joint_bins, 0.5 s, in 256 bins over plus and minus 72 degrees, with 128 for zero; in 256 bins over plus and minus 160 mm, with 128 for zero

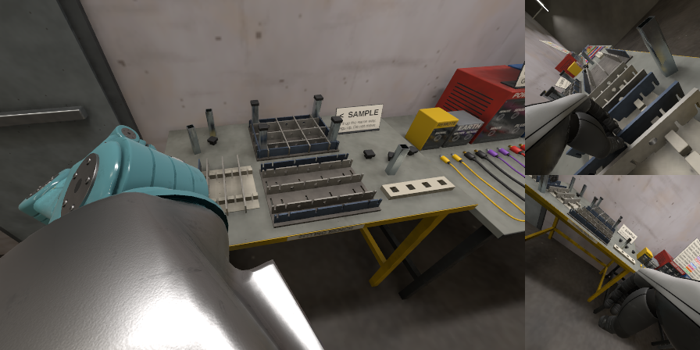R joints 106 71 -110 100 117 -51 -43, 462 -317 225, 0 1 -100, 50 87 1, 13, tips 15 33 124, 21 61 125, 5 60 125. L joints -45 41 65 63 102 -80 -93, 80 669 52, 5 -1 -100, -95 31 -6, 0, tips 15 -39 124, 21 -53 125, 5 -54 125. Torso joints 397. Base. Head 62 44. Camera 80 72 607, 34 63 -70, 88 -48 0

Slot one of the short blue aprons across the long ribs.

128 128 128 128 128 128 128 34 128 128 128 128 128 128 128 128 128 118 128 139 143 130 123 141 0 128 128 128 128 128 128 128 128 128 128 128 128 128 128 128
